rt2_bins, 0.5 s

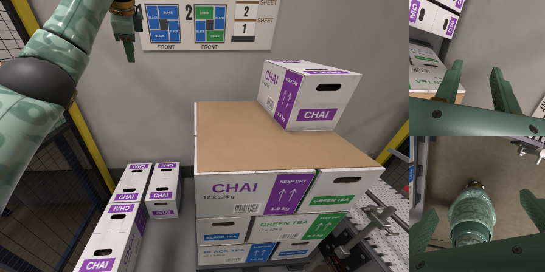R 272 -448 741, 0 1 -100, -65 -76 -1, 110. L 662 412 949, 41 36 -84, 72 44 54, 37. Base. Head 17 33. Camera 202 28 997, 80 25 -55, 29 -96 0

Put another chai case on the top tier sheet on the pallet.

0 128 128 128 128 128 128 0 128 128 128 128 128 128 168 104 164 148 128 128
